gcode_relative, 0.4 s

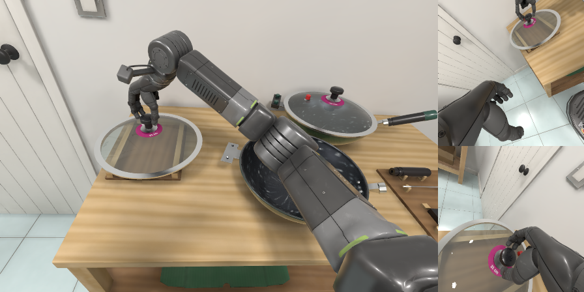R 679 -145 123, 0 0 -100, 93 38 0, 45, tips 14 17 125, 27 76 126, 6 77 125, -10 41 63, -22 41 57. L 422 240 202, -25 9 -96, -91 33 26, 67, tips 15 -6 124, 21 -88 126, 4 -87 125, -12 -88 122, -27 -87 110. Base. Head -30 33. Camera 138 -44 460, 65 -42 -64, -50 -87 7

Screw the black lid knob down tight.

T1 G91 G1 X0.0 Y0.0 Z0.0 A0.0 B0.0 C0.0 S19.0
T1 M100 (thumb) 0.5 14.1 -0.9
T1 M100 (index) -3.0 -10.0 -0.9
T1 M100 (middle) 1.3 -9.4 -0.9
T2 G91 G1 X0.0 Y0.0 Z0.0 A0.0 B0.0 C0.0 S66.6
